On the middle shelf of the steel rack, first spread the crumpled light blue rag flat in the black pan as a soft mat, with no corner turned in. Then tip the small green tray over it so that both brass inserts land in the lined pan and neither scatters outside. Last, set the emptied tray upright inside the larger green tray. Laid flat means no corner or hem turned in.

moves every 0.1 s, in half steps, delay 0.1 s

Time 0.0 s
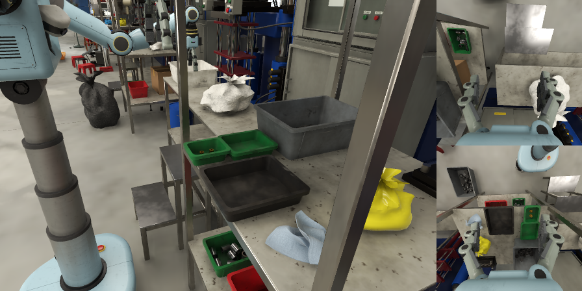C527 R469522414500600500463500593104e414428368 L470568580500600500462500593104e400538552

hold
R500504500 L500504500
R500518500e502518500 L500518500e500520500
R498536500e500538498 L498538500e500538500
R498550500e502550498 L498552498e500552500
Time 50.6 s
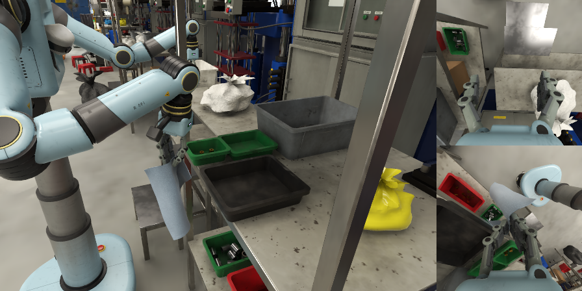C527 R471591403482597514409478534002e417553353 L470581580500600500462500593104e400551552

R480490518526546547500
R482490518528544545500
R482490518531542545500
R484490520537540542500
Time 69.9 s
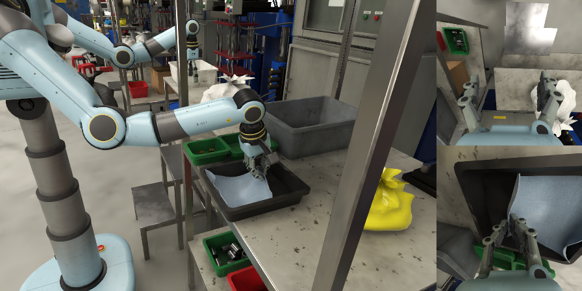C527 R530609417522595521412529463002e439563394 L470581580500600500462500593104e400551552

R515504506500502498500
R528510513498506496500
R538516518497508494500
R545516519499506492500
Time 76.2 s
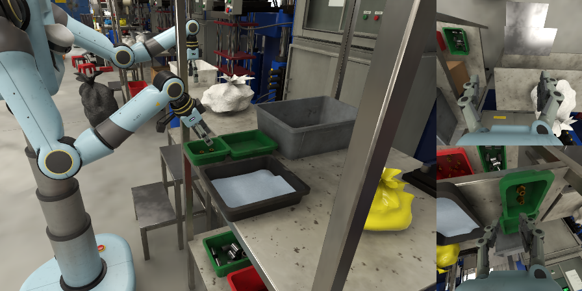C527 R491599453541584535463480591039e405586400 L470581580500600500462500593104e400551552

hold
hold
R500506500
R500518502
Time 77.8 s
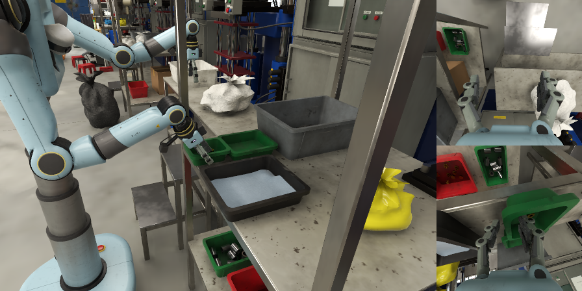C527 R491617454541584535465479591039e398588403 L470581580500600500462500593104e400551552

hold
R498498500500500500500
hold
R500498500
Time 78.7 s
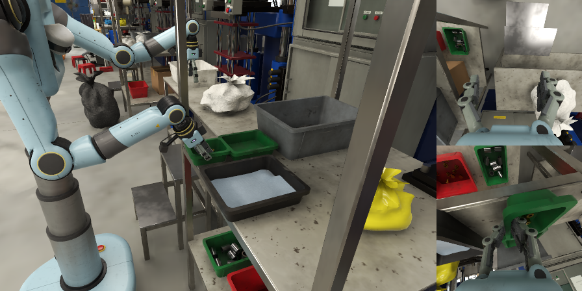C527 R491617454542584535465479591004e398588403 L470581580500600500462500593104e400551552

R500438500
R498424498
R498422498
R498432500
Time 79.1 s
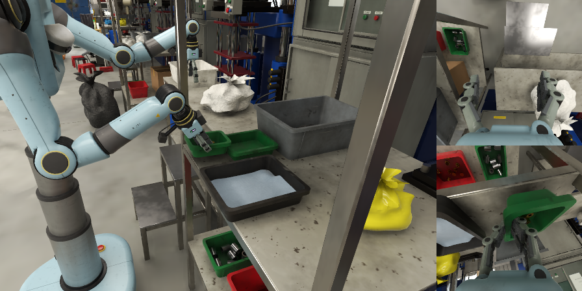C527 R491606454542584535465479591004e401587402 L470581580500600500462500593104e400551552

R500452500
R500468500
hold
hold
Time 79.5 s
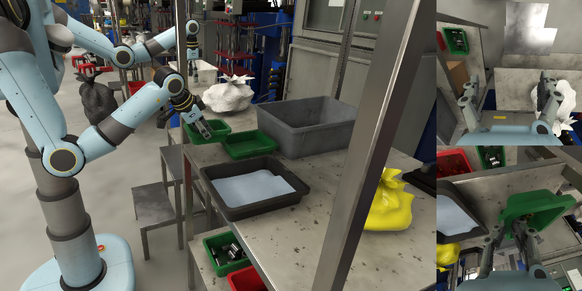C527 R491596454542584535465479591004e406586402 L470581580500600500462500593104e400551552

hold
hold
R503494492495498495500
R508490481489498489500
R517480460476496483500
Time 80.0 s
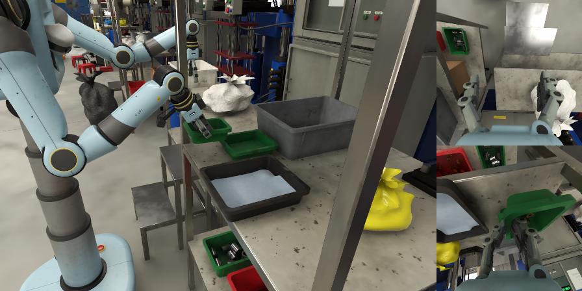C527 R492595454542584534464481591004e406586402 L470581580500600500462500593104e400551552

R527470440465494478500
R537458421458492473500
R539456409455492473500
R542460398451494474500
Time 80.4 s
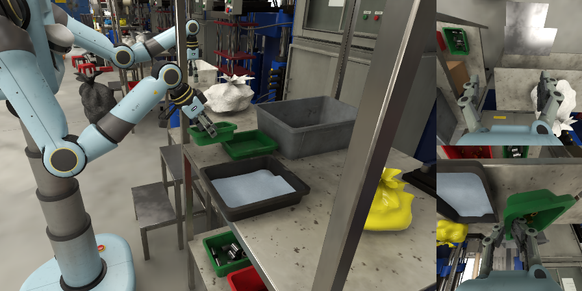C527 R497590443553583519459506591004e408585399 L470581580500600500462500593104e400551552

R542464396449494476500
R542470396449496478500
R542476396447496480500
R541480401446498482500
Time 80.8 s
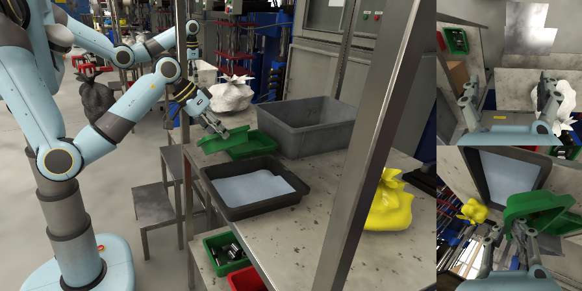C527 R505583423566575495459542581004e411581389 L470581580500600500462500593104e400551552

R537480409446498484500
R535478419446500488500
R532480430444502491500
R530484444445504492500
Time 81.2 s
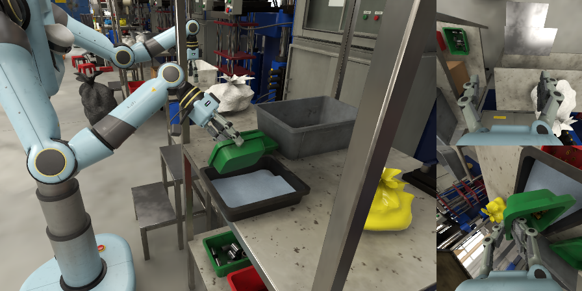C527 R513579404573562471463572558004e411579383 L470581580500600500462500593104e400551552

R526490461445504492500
R516498486445506494500
R507508511445508496500
R500514534448510500500
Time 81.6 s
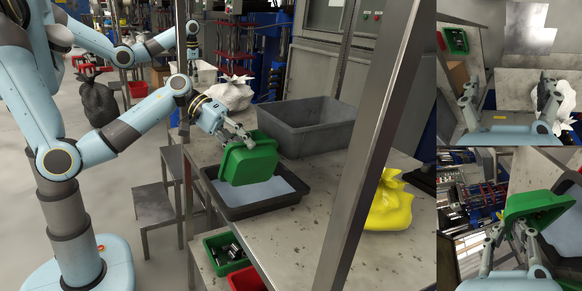C527 R519577396574543449467590528004e411582392 L470581580500600500462500593104e400551552

R499518546450510502500
R500518548454510501500
R501516546458512503500
R503512542460512505500
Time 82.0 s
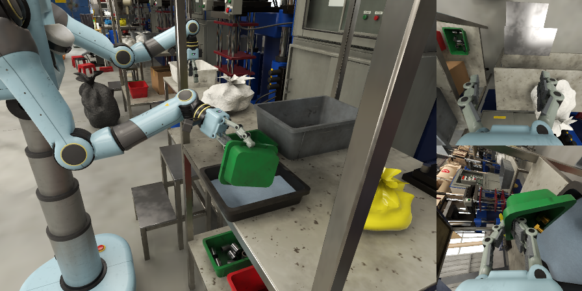C527 R519581404570523432467594497004e408586413 L470581580500600500462500593104e400551552

R503510542462512505500
R505508538466512504500
R506504534470512504500
R505502526476510505500
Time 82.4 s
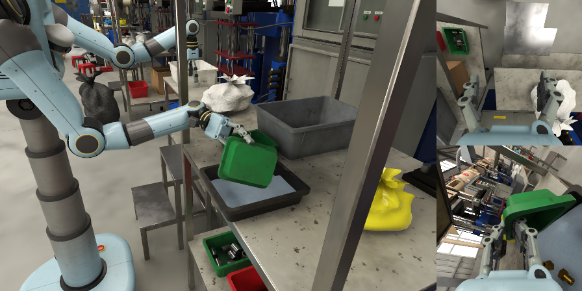C527 R520583412564505423463590476004e410584426 L470581580500600500462500593104e400551552

R504500516484506504500
R501500508
R500498502498500500500
hold
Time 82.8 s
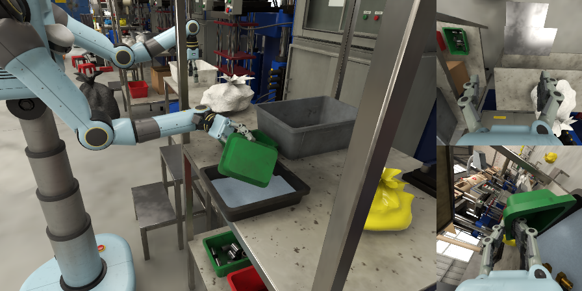C527 R521584416560497420460585467004e414581431 L470581580500600500462500593104e400551552

hold
R497494492506498497500
R494486481516492496500
R490468463532486494500
R486452449545482493500
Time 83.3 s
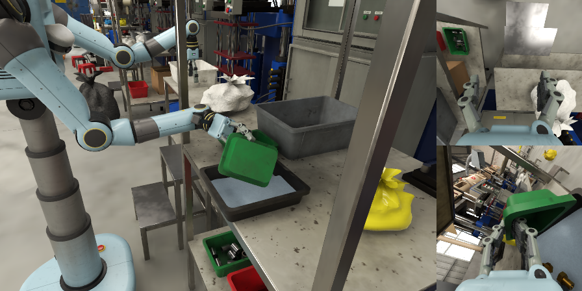C527 R521583415562500421461587470004e412582429 L470581581500600500462500593104e400551552

R489452441555480491500
R493464444559480491500
R500486468562482495500
R506504497564484496500
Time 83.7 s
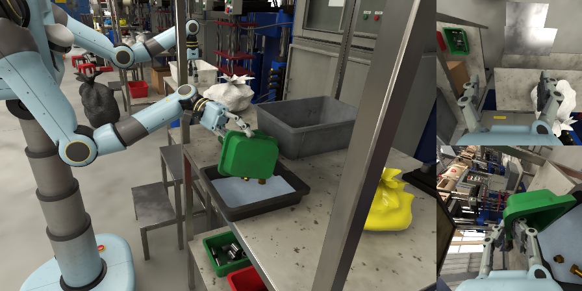C527 R519575404572523434468595499004e409586412 L470581580500600500462500593104e400551552

R512518535564488500500
R516522565565490504500
R519522590565492506500
R521520606563494509500
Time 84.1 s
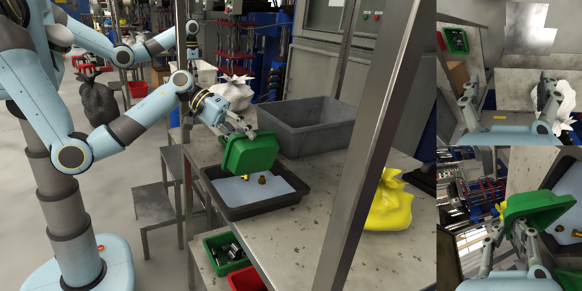C527 R521577408577548457467587537004e412583402 L470581580500600500462500593104e400551552

R520516614560498511500
R518514619554498512500
R518514621552500514500
R516514619550500514500
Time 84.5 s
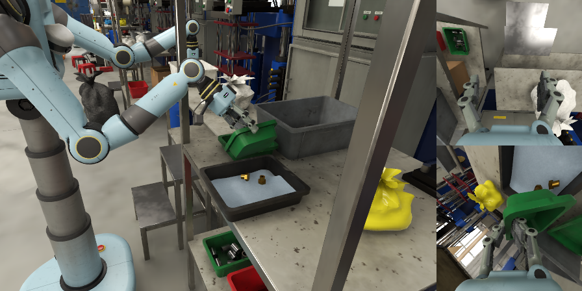C527 R525581430573565481461563568004e419581413 L470581580500600500462500593104e400551552

R514516619551502518500
R512522617551502520500
R512530615553504524500
R509544610553504526500
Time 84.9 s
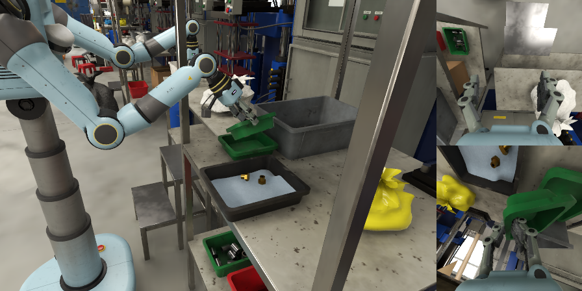C527 R528584453565576505458531585004e425576424 L470581580500600500462500593104e400551552

R505558590552506530500
R500564568550506530500
R497550541539504526500
R496528521526502517500
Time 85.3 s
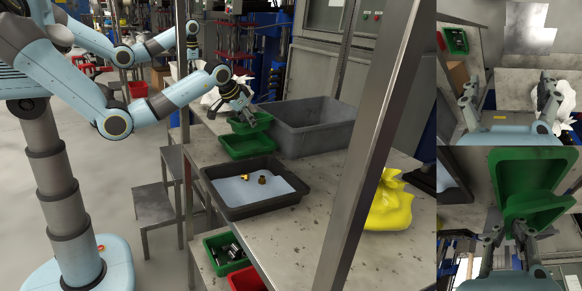C527 R529595472550581530460492591004e430572427 L470581580500600500462500593104e400551552

R497510506511500509500
R498504502504500503500
R498500500
hold
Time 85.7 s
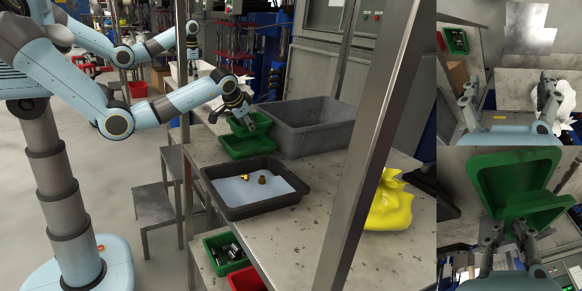C527 R529599474544581539462478590004e432571425 L470581580500600500462500593104e400551552

hold
R498510496500498502500
R499522494501496506500
R499538490501494508500
R499546488501494510500
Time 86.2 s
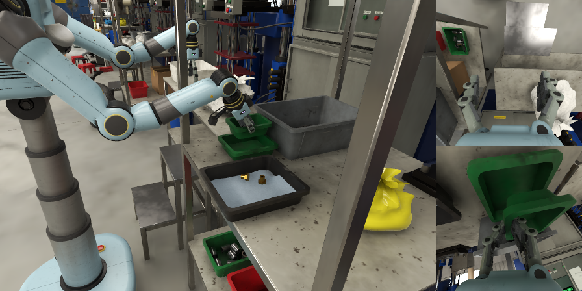C527 R529601474542582540461477589004e432571425 L470581580500600500462500593104e400551552

R497550490
R499544494498498504500
R498538498
R500530500
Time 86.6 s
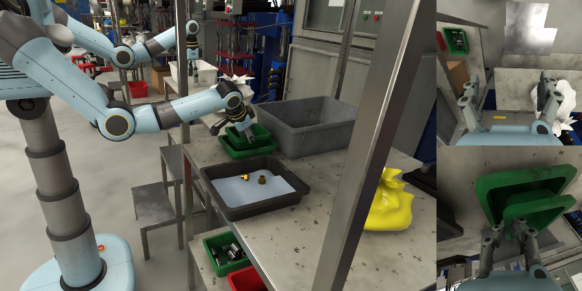C527 R528611472536584541460475588004e433571423 L470581580500600500462500593104e400551552

R498522500
R500512500
R498504500
hold
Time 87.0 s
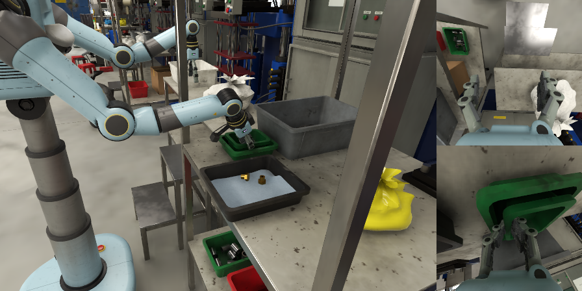C527 R529616472536584541460475588004e433571424 L470581580500600500462500593104e400551552

hold
hold
R500502498500500502511
hold
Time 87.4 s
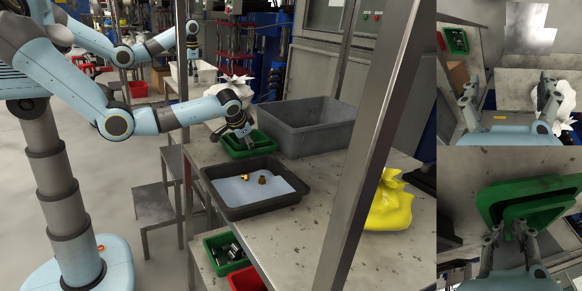C527 R528616472537584541459475588004e432571424 L470581580500600500462500593104e400551552

R500500500
hold
R498494500
R496486497
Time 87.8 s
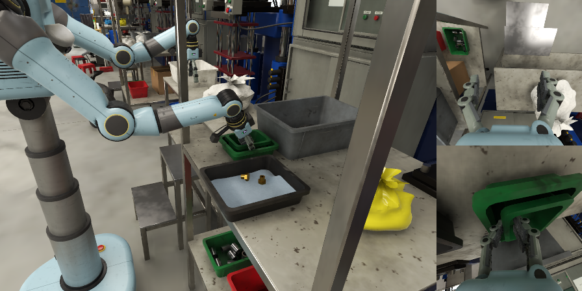C527 R528616472536584541460475588017e433571424 L470581580500600500462500593104e400551552

R495472495
R493456491
R482442488500500500506
R468436484
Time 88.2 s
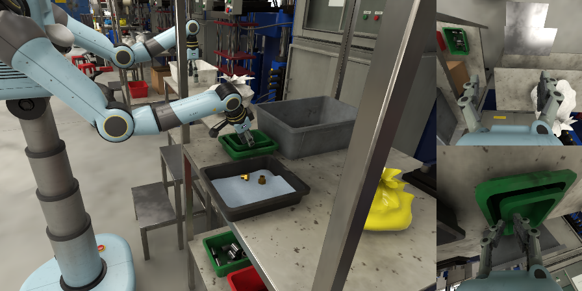C527 R527610471536584541460475588017e432571423 L470581580500600500462500593104e400551552

R447436480500498500518
R428436474
R418440473500500500518
R422446475
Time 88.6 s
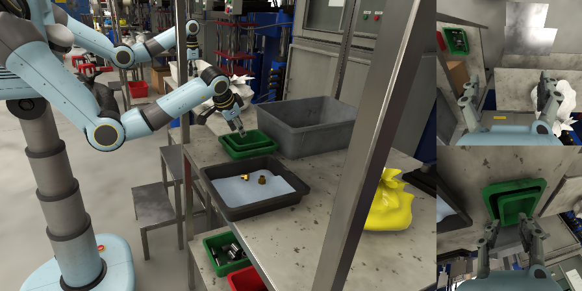C527 R516597466537584541459475588039e427575418 L470581580500600500462500593104e400551552

R439458481500500502507
R458472487
R477484495
R490494497
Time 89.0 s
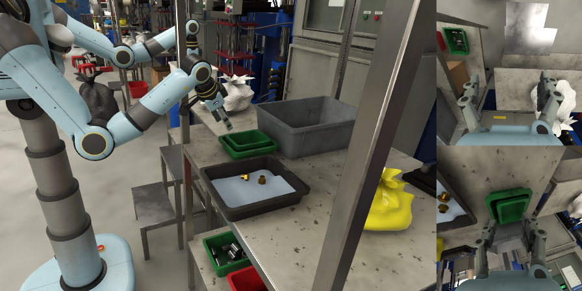C527 R506589463537584541460475588050e422579412 L470581580500600500462500593104e400551552

hold
hold
hold
hold
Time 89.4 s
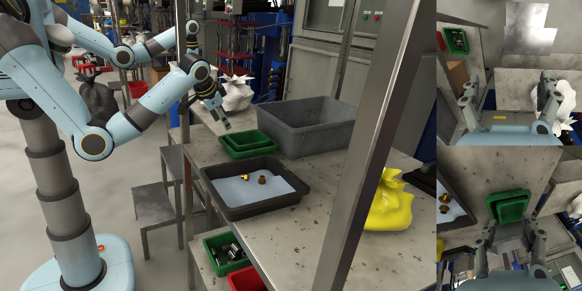C527 R505589463536584541460475588050e421579412 L470581580500600500462500593104e400551552

hold
hold
hold
hold
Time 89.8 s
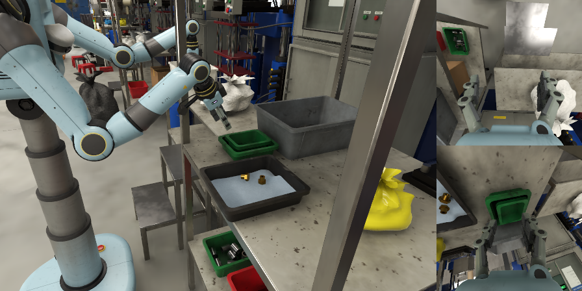C527 R505588463536584541460475588050e421579412 L470581580500600500462500593104e400551552

done
